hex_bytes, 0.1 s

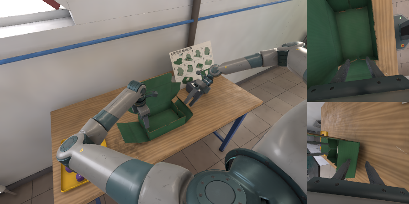R 211 683 681, -59 74 -31, 66 67 35, 60. L -73 677 531, 6 100 5, 46 1 -89, 63. Base. Camera 762, -2 70 72, 100 3 0

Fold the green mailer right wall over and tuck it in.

7FD7D683F8008008008897FB8017FF8008008007A6800800800
